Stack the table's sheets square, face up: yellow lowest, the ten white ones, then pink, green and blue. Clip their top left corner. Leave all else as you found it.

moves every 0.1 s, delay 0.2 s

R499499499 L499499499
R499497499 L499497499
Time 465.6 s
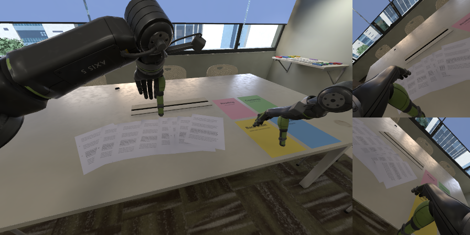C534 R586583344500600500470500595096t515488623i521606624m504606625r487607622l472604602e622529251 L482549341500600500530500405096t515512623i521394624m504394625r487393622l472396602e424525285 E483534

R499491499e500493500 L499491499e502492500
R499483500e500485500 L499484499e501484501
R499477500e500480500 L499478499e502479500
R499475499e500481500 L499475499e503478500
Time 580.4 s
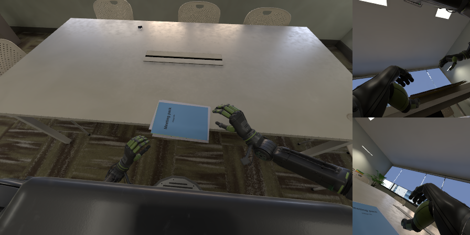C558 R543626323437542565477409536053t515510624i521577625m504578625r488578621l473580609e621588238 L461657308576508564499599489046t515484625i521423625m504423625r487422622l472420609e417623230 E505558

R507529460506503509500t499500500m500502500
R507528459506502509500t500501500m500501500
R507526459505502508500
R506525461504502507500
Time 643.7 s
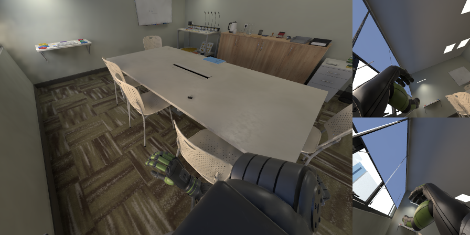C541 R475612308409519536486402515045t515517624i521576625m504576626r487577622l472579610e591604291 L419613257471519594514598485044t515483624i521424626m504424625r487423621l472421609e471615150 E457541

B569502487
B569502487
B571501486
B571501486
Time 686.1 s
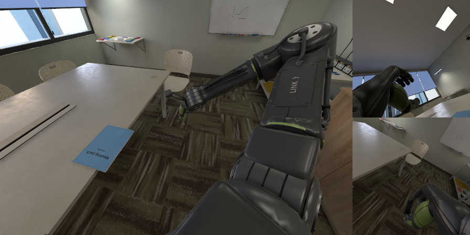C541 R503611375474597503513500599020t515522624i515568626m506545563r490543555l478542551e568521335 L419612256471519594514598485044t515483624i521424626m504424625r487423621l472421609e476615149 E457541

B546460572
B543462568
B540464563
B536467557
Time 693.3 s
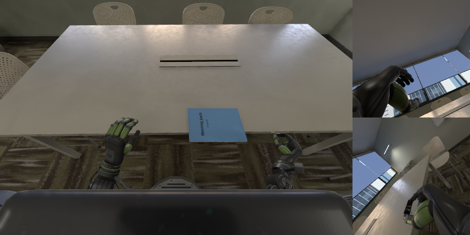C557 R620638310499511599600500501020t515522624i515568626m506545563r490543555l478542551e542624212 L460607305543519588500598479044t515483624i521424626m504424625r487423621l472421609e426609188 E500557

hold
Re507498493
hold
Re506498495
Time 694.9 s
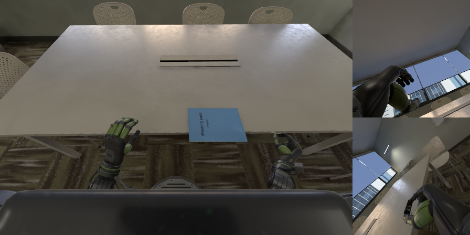C557 R620638310499511599600500501020t515522624i515568626m506545563r490543555l478542551e551622205 L460607305543519588500598479044t515483624i521424626m504424625r487423621l472421609e426609188 E500557

Re504498497
hold
R500500500e505498496
R500502501e506499496
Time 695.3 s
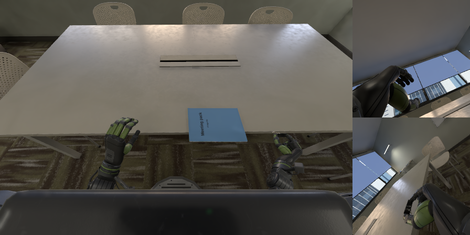C557 R620638310499510599600500501020t515522624i515568626m506545563r490543555l478542551e552622204 L460607305543519588500598479044t515483624i521424626m504424625r487423621l472421609e426609188 E500557

R500507504e507500500
R499511508e508501504
R499513509
R500512507
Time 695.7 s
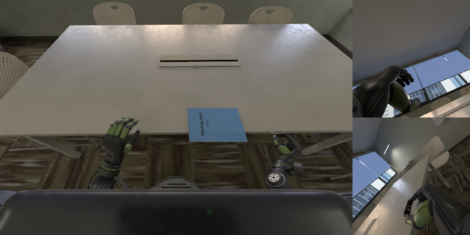C557 R620640311499510599600500501020t515522624i515568626m506545563r490543555l478542551e555622204 L460607306543519588500598479044t515483624i521424626m504424625r487423621l472421609e426609188 E500557

R500506504
hold
hold
hold
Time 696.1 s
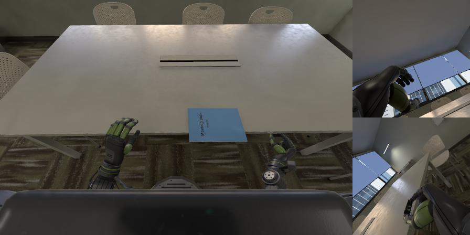C557 R620644313499510599600500501020t515522624i515568626m506545563r490543555l478542551e557622205 L460607305543519588500598479044t515483624i521424626m504424625r487423621l472421609e426609188 E500557

hold
R499501503
R499503504
R500504504
R500504503
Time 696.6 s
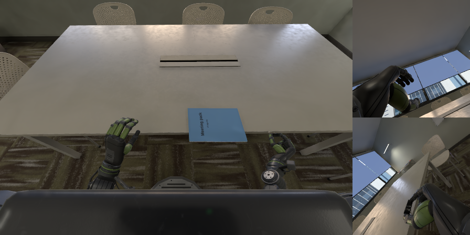C557 R620645314499510599600500501020t515522624i515568626m506545563r490543555l478542551e557622206 L460607305543519588500598479044t515483624i521424626m504424625r487423621l472421609e426609188 E500557

R500504503
R500504503
R500505503
R499505503
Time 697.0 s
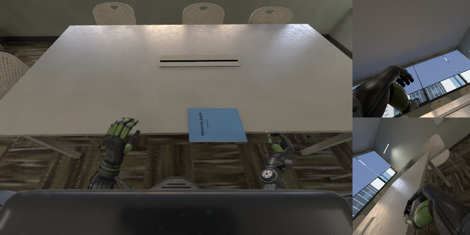C557 R620647315499510599600500501020t515522624i515568626m506545563r490543555l478542551e559623207 L460607305543519588500598479044t515483624i521424626m504424625r487423621l472421609e426609188 E500557

R499503503
Rt501514497i501488497
Rt501516496i501486496
Rt501519495i502483495
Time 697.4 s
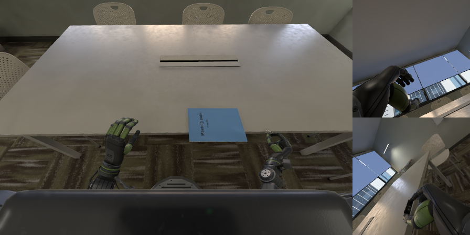C557 R620648316499510599600500501020t516522624i515568626m506545563r490543555l478542551e560623208 L460607306543519588500598479044t515483624i521424626m504424625r487423621l472421609e426609188 E500557

Rt501523494i503480494
Rt501520495i503482495e505499497
Rt500512498i501490498e512497495
Rt500514497i501488497e516495494
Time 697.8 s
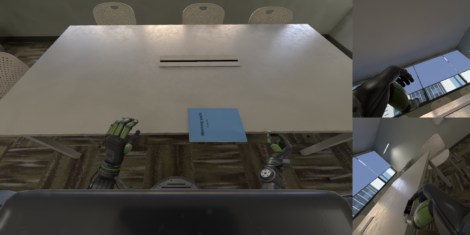C557 R620648316499510599600500501019t516523624i516568625m506545563r490543555l478542551e560623207 L460607306543519588500598479044t515483624i521424626m504424625r487423621l472421609e426609188 E500557

Rt500512497i501489497e518494493
Ri501490498e521493493
Rt500513497i501489497e524492494
R500501501t500512498i501490498e522492496
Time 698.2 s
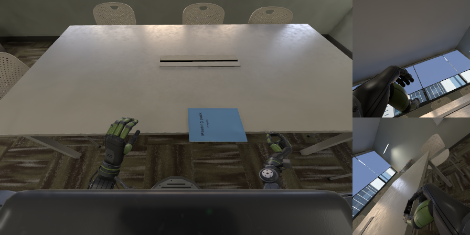C557 R620648316499510599600500501020t516522624i515568625m506545563r490543555l478542551e568620204 L460607306543519588500598479044t515483624i521424626m504424625r487423621l472421609e426609188 E500557

R500504504499500500500e513497502
R500505508t500514497i502488497e503502507
R499504511498500500500t500516496i502485496e499504509
R499504511497500500500t499514497i501488497
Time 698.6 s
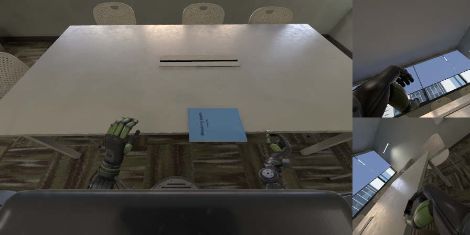C557 R620649318499510599600500501020t516522624i515568625m506545563r490543555l478542551e574619205 L460607306543519588500598479044t515483624i521424626m504424625r487423621l472421609e426609188 E500557

R500502513495500500500t499512498i501490498
R500500514493500500500i501489498e487508510
R500498514492501500500i501489498e492506510
R499498515491500499500e500504509
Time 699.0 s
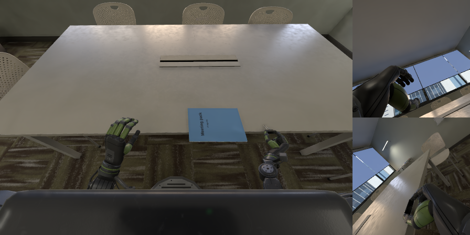C557 R620650322499517599600500501020t516522624i515569625m506545563r490543555l478542551e571621209 L460607306543519588500598479044t515483624i521424626m504424625r487423621l472421609e426609188 E500557

R499498517490500499500i501488497e515499508
R500499518489500500500
R500500517489500500500
R500500517488500499500
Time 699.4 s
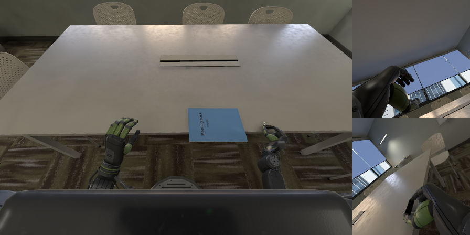C557 R620650329499530595600500501020t515522624i515568625m506545563r490543555l478542551e577621213 L460606305543519588500598479044t515483624i521424626m504424625r487423621l472421609e426609188 E500557

R500499516486500499500
R500499513486500500500
R499504507
R499508502499500500500
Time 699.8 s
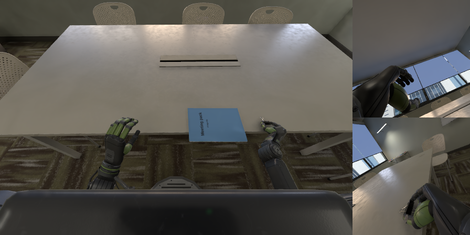C557 R620650335499548588600500501020t515522624i515568625m506545563r490543555l478542551e591617219 L460606305543519588500598479044t515483624i521424626m504424625r487423621l472421609e426609188 E500557

R499510500502500500500t499513497
R500507499505500500500t499512497
R500507497511500500500t499514497i502487497
R500508495515500500500t499517496i502484496
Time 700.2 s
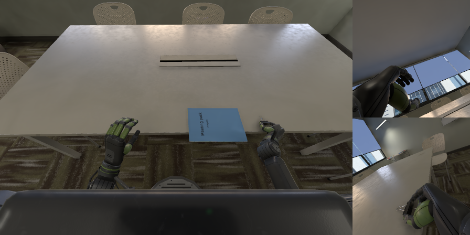C557 R620653336499545589600500501020t516522624i515568625m506545563r490543555l478542551e588618220 L460606305543519588500598479044t515483624i521424626m504424625r487423621l472421609e426609188 E500557

R499508494515499501500t499520495i503482495
R498508493511499501500t499522494i503480494e465511501
R498507495505500501500t499525493i503478493
Rt499526492i502476492
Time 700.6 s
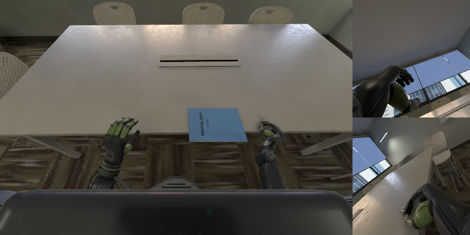C557 R620654334499526597600499501019t517522624i517568625m506545563r490543555l478542551e573624219 L460607305543519588500598479044t515483624i521424626m504424625r487423621l472421609e426609188 E500557

hold
hold
hold
Li500494500m500496500r501495501l502501500
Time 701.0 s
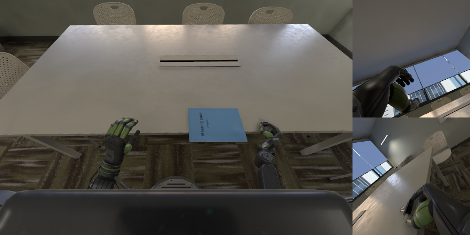C557 R620654334499524597600499501018t517523624i515568625m506545563r490543555l478542551e571625220 L460607305543519588500598479044t515483624i521424626m504424625r487423621l472421609e426609188 E500557

Li499494500m500495501l501495499
Li500494500m501495501r501495500l501495499
Li501494500m501494501r499495500l500495499
Li502495500m500494501r499495500l499495499
Rt498524493 Li501494500m500494501r499495500
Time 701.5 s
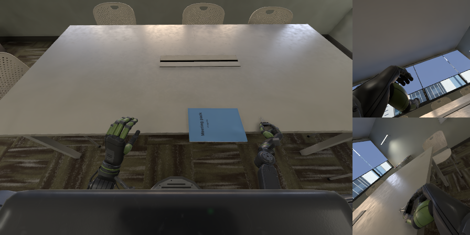C557 R620654334499524597600499501018t517523624i515568625m506545563r490543555l478542551e571625220 L460607305543519588500598479050t515483624i521417626m504418626r488417622l473417608e426609188 E500557

Li501494499m500494500r499495500l498496499
Li500494499m500494500r499495500l499496499
Li500494499m500494500r499495500l499496499
Li500494499m500494500r500494500l499495499
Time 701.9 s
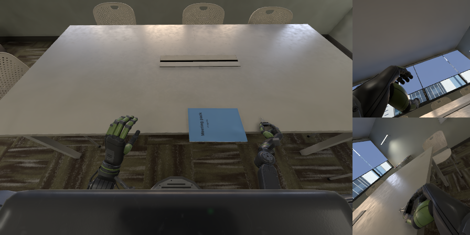C557 R620654334499524597600499501018t517523624i515568625m506545563r490543555l478542551e571625220 L460607305543519588500598479058t515483624i522409625m505410627r487411622l472411607e426609188 E500557

Li501494499m500494500r500494499l499496499
Li501495499m500494500r500494499l499496499
R499503498500499501500t497525492 L500501503499500501500i501495499m500494499r500494499l499496498
R500494498505495501500 L495511514493499503500i500495498m500494499r500494499l499496498
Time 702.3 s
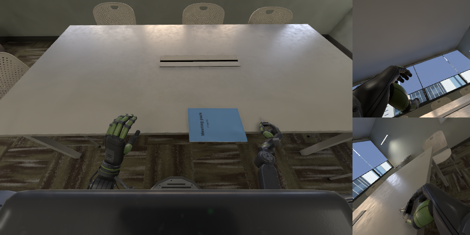C557 R620654334499524597600499501018t517523624i515568625m506545563r490543555l478542551e571625220 L460607305543519588500598479066t515483624i523401624m505402627r486403622l471406606e426609188 E500557

R499483499509490501500 L490522525487498505500i500495498m500494499r499495499l499496498
R496474501510486501500 L489526528485497507500i500495498m500494499r499495499l499496498
R491472501508484501500t502517496i503482495 L490527527485497507500i500495498m500494499r499495499l499496498
R479472500505483501500t503515497i503485496 L492528525485497507500i500495498m500494499r500495498l499496498
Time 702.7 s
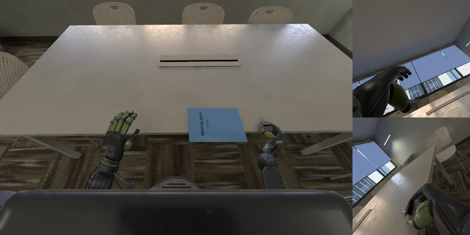C557 R619649333488515598599500512018t511523624i515568625m506545563r490543555l478542551e581620215 L457614312540533586495594467073t515483624i523395622m504394626r486396621l469401603e420612193 E500557

R468473501502483501500t503517496i503483495 L494528524484497507500i500495498m500494498r500495498l499496498
R469481502499483500500t503515497i502486497 L495527522484497507500i501495498m500494498r500495498l499496498
R476488503497482498500t503518496i502484496 L496528520484497507500i501495498m500494498r500495498l499496498
R480493503496481497500t503521495i502481495 L498528518484498507500i501495498m500494498r500495498l499496498
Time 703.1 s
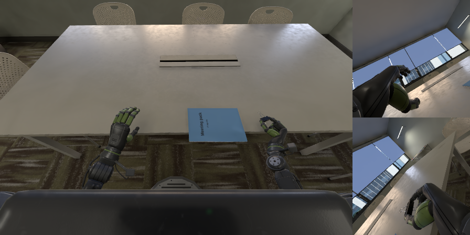C557 R608637333464509593593500536019t512523624i516568625m506545563r490543555l478542551e595611210 L454627323531556577487583445080t515483624i523389619m504387624r485390618l468395601e412615204 E500557

R482495504496482497500t503518496i502483496 L499528515485498507500i500495498m500494498r499495498l499496497
R482496504496482497500t502511498i500489498 L499529512485497508500i500495498m500494498r499495498l499496497
R482495504497482497500 L500528509485497507500i500495497m500494497r499495498l499496497
R481495504497482497500t503511498 L500527506487498506500i500495497m500495497r500495497l499496497
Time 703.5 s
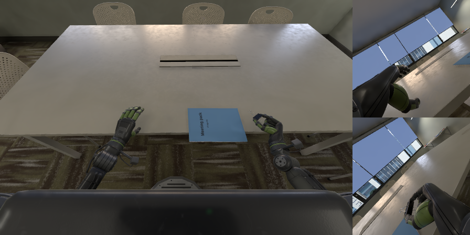C557 R598635334440516579580499560019t513523624i516568626m506545563r490543555l478542551e613595216 L453640329521575563481566427087t515483624i524382617m504379622r485383616l466390598e406616215 E500557

R480496505496482497500 L501526504490499504500i501495497m500495497r500495497l499496497
R479496504496482496500t502513497i502488497 L504524502495499502500i501495497m500495497r500495497l499496497
R476496504497483496500 L506526500i501495497m500495497r500495497l499497497
R466497504496487495500t501516496i502485496 L508529500t501507502i500495497m500495497r499495497l499497497
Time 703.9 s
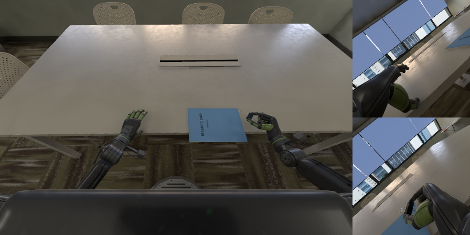C557 R588633335422523558560500580020t514522624i515568626m506545563r490543555l478542551e624581229 L453651332513586550479551417088t515477623i525376613m504372618r484377612l465385594e405618221 E500557

R454497505496492493500t501513497i502488497 L510533501i500495497m500495497r499495497l499497497
R446497505496494492500t501512498i501490498 L511537501498500500500i500495497m500495497r499495497l498497497
R445497505496494493500 L513540501i500496496m500495496r500495497l499497497
R509502503500501501500 L499501503500500500500i500497497r500496497
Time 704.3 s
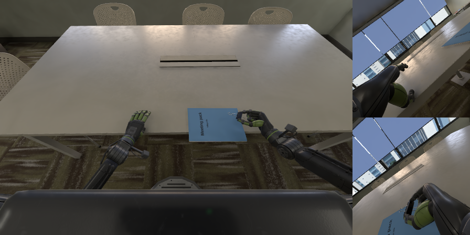C557 R571632336416533543545499589020t514522624i515568626m506545563r490543555l478542551e622585233 L457656333513585551478552418072t510454615i525369609m504365614r483370609l464381590e411621223 E500557

L494499503t505518508m500498499
Lm500499500
hold
hold
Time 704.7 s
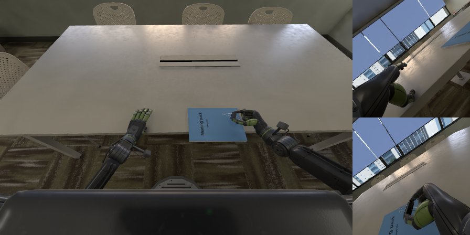C557 R571633336416534542545500589020t514522624i515568626m506545563r490543555l478542551e624583232 L458654332512585551478552418081t512460619i526365606m504361611r483365605l463378587e410620221 E500557

L496499497
L495491494t499509503
L494486494t499507502
L495484495
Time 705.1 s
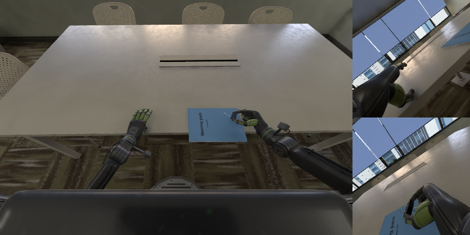C557 R571632336416533542545500589020t514522624i515568626m506545563r490543555l478542551e624583232 L457654331513585551478552418083t512461620i526365605m504361611r483365605l463378587e410620220 E500557

L497489496
hold
hold
hold
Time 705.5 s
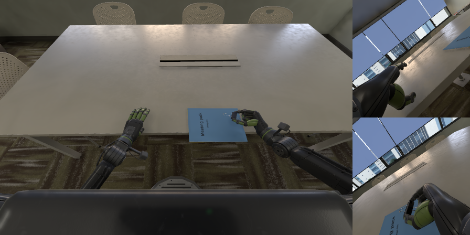C557 R571633336416533542545500589020t514522624i515568626m506545563r490543555l478542551e624583232 L456649329513585551478552418088t511466621i526365605m504361611r483365605l463378587e407618219 E500557

hold
hold
L498499500
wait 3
Lt505539504i496528518m500530513r504530516l508517515
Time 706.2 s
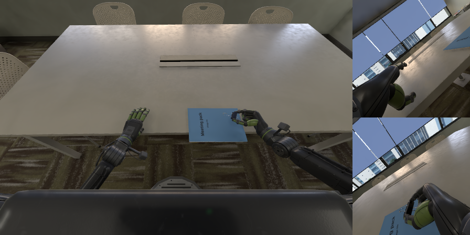C557 R571633336416533542545500589020t514522624i515568626m506545563r490543555l478542551e624583232 L456649329513585551478553418088t511466621i526365605m504361611r483365605l463378587e407618219 E500557

Lt501550499i496515510m500520508r504517510l509508508
Lt502550492i497499497m500502495r503499496l505494494
Lt501537482i499490491m500484486r501488490
Li499494494m500490490l499491491
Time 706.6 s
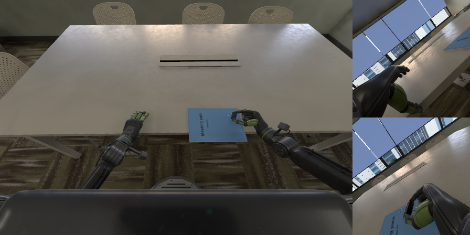C557 R571633336416533542545500589020t514522624i515568626m506545563r490543555l478542551e624583232 L456649329513585551478552418096t513513621i522379615m504379618r487381614l471386595e407618219 E500557

Lt501512490i500497496r500494495l499496496
Li500497497m500501499l499497496
hold
hold
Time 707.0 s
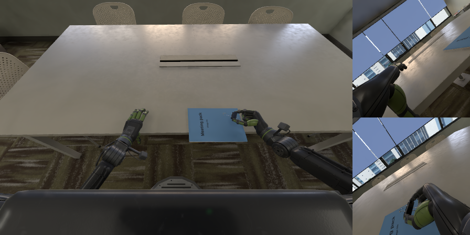C557 R571633336416533542545500589020t514522624i515568626m506545563r490543555l478542551e624583232 L456649329513585551478553418096t515536607i521371607m504369608r487370605l470377586e407618219 E500557

Li504498499m500501502r496502502l496499499
Li504496497
Li504496497m500501502l496499499
Li502497498m500501502r500501502l496499499
Lm500501502l496499499
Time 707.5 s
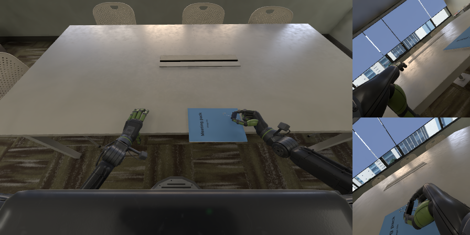C557 R571633336416533542545500589020t514522624i515568626m506545563r490543555l478542551e624583232 L456649329513585551478553418096t515536606i525367605m504370610r484371606l466376585e407618219 E500557

Li500498499m500502502r500500501l497499499
Li500498499m500502502r500498499l498499499
Li500498499m500502502l499499499
Li500498499m500501502r500498499
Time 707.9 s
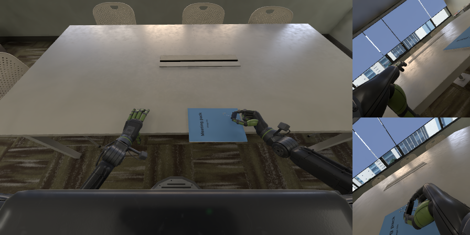C557 R571633336416533542545500589020t514522624i515568626m506545563r490543555l478542551e624583232 L456649329513585551478553418096t515536606i526364603m504372612r484371608l462375584e407618219 E500557

Li500498498l499499498
Li500498498m500499500r500499500
Li500498498m500498500r500499500
R495498500 L500501500i500499499r500499499l500499498
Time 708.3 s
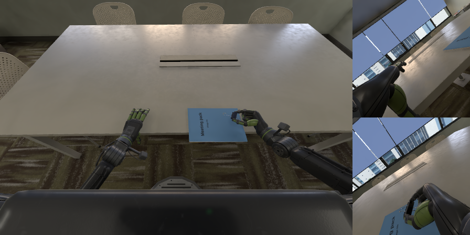C557 R571633336416533542545500589020t514522624i515568626m506545563r490543555l478542551e624583232 L456649329513585551478553418096t515536606i526362601m504373614r484369606l461376584e407618219 E500557

R477496501499497498500 L501505500499500500500r500498499l500499498
R457495502498494496500t502512497 L503510501i500499500m500498500l500499498
R448494503498492494500 L503513502l499499498
R447495502498492494500 L503513501i500499499m500498499r500499499l499499499
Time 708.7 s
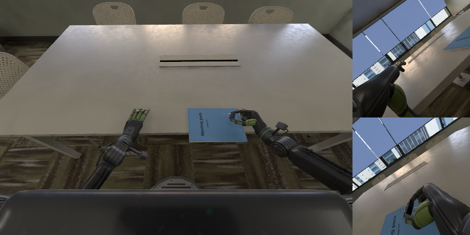C557 R564632336415535539542500591020t514522624i515568626m506545563r490543555l478542551e620589231 L456651329513586550478552417096t515536606i526360600m504371614r484367605l462377586e408619219 E500557

R447496501498492494500t502515497i502487497e474534507 L503512501499500500500i500497497m500498499r500499499
R447497500498493494500t502512498i502490498e473531511 L504512501
R447498499498494494500t502513497i502488497e468532512 L504512502499500499500l500499498
R447499498498495493500t501512498i501489498e463533511 L504513501m500499500
